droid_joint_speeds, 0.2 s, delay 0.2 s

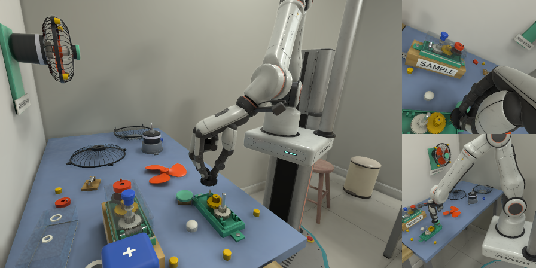R joints -16 10 129 122 -42 -54, 571 28 908, 6 -3 -100, 73 -68 7, 3, tips 20 54 177, 34 81 179, 9 76 177, -14 58 84, -31 58 76. Torso joints 516. Base. Camera 975 368 1176, -70 -66 -29, -69 72 4

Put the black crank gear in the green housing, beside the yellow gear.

[-0.01, 0.02, 0.00, -0.02, 0.00, 0.03, 1.00, 0.000, 0.000, 0.000, 0.000, 0.000, 0.000, 0.000, 0.000, 0.000, 0.000, 0.000, 0.000, 0.000, 0.000, 0.000, 0.000, 0.000, 0.000, 0.00]
